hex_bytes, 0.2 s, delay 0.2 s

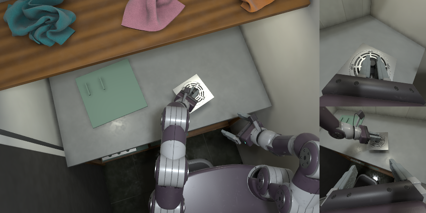R 305 1109 208, -49 73 47, 69 0 73, 94. L 168 1256 399, 50 55 67, 80 0 -60, 18. Base. Camera 1356, 0 97 25, 100 0 0

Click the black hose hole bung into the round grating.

8008008008008008000007F67FA7F9800800800FFF800800800
